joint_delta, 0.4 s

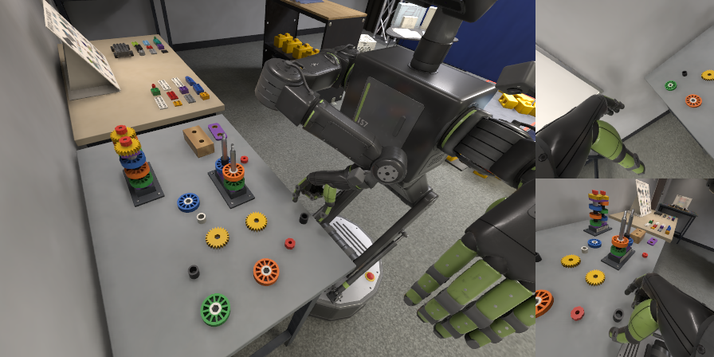R joints 98 -13 -103 107 -94 115 25, 336 44 56, 39 7 -92, 18 -98 0, 45, tips 15 6 124, 15 88 125, 7 43 74, -10 40 66, -21 39 59. L joints 117 71 -74 112 90 -97 40, 417 326 308, 0 0 -100, -100 0 0, 96, tips 15 12 123, 21 -106 124, 4 -106 125, -13 -107 122, -28 -104 102. Torso joints 336. Base. Camera 669 310 565, -42 -57 -71, -84 53 7

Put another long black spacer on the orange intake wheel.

R471499483497467495502491t499509500i500491500m500500500r500500500l500500500 L497503499504498505501500 T504 B500500500
